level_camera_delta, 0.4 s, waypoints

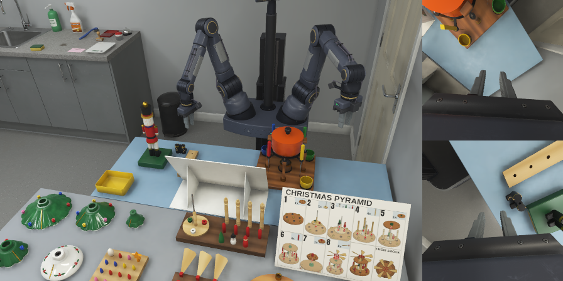R -178 1008 1594, 0 100 0, -62 0 -78, 30. L 504 821 1243, 0 100 0, 87 0 49, 27. Base. Camera 1902, -4 58 82, 100 6 0

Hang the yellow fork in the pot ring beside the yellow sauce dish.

done
